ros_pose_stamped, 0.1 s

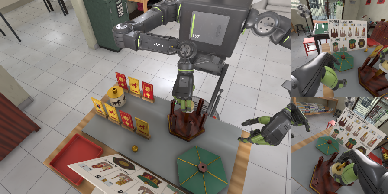R 443 59 166, -6 17 -98, 99 15 -3, 32, tips 15 22 124, 23 69 125, 6 69 125, -10 43 56, -22 42 51. L 469 276 164, 0 -65 -76, -100 0 1, 34, tips 15 -13 124, 15 -80 125, 6 -44 74, -10 -40 66, -21 -39 60. Base. Camera 876 152 732, -53 -37 -76, -50 86 -8
right_pose: {position: {x: 0.4429, y: 0.0592, z: 0.1661}, orientation: {x: -0.648, y: -0.756, z: -0.046, w: 0.079}}
right_gripper: {position: 0.0322}
right_thumb: {thumb_x: 0.0154, thumb_y: 0.0217, thumb_z: 0.1241}
right_index: {index_x: 0.0233, index_y: 0.0687, index_z: 0.1250}
right_middle: {middle_x: 0.0055, middle_y: 0.0692, middle_z: 0.1253}
right_ring: {ring_x: -0.0101, ring_y: 0.0434, ring_z: 0.0556}
right_little: {little_x: -0.0219, little_y: 0.0418, little_z: 0.0506}
left_pose: {position: {x: 0.4694, y: 0.2764, z: 0.1636}, orientation: {x: 0.665, y: -0.662, z: 0.242, w: 0.246}}
left_gripper: {position: 0.0336}
left_thumb: {thumb_x: 0.0151, thumb_y: -0.0132, thumb_z: 0.1244}
left_index: {index_x: 0.0151, index_y: -0.0799, index_z: 0.1251}
left_middle: {middle_x: 0.0063, middle_y: -0.0437, middle_z: 0.0743}
left_ring: {ring_x: -0.0099, ring_y: -0.0400, ring_z: 0.0659}
left_little: {little_x: -0.0213, little_y: -0.0394, little_z: 0.0597}
base: {forward: 0.0000, left: 0.0000, turn_left: 0.000}

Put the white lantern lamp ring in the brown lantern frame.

right_pose: {position: {x: 0.4424, y: 0.0591, z: 0.1454}, orientation: {x: -0.648, y: -0.755, z: -0.049, w: 0.083}}
right_gripper: {position: 0.0169}
right_thumb: {thumb_x: 0.0166, thumb_y: 0.0329, thumb_z: 0.1221}
right_index: {index_x: 0.0224, index_y: 0.0626, index_z: 0.1234}
right_middle: {middle_x: 0.0065, middle_y: 0.0637, middle_z: 0.1233}
right_ring: {ring_x: -0.0102, ring_y: 0.0437, ring_z: 0.0555}
right_little: {little_x: -0.0215, little_y: 0.0418, little_z: 0.0506}
left_pose: {position: {x: 0.4691, y: 0.2764, z: 0.1633}, orientation: {x: 0.665, y: -0.662, z: 0.242, w: 0.246}}
left_gripper: {position: 0.0337}
left_thumb: {thumb_x: 0.0152, thumb_y: -0.0129, thumb_z: 0.1244}
left_index: {index_x: 0.0155, index_y: -0.0804, index_z: 0.1253}
left_middle: {middle_x: 0.0062, middle_y: -0.0440, middle_z: 0.0749}
left_ring: {ring_x: -0.0099, ring_y: -0.0401, ring_z: 0.0658}
left_little: {little_x: -0.0210, little_y: -0.0395, little_z: 0.0598}
base: {forward: 0.0000, left: -0.0001, turn_left: 0.000}
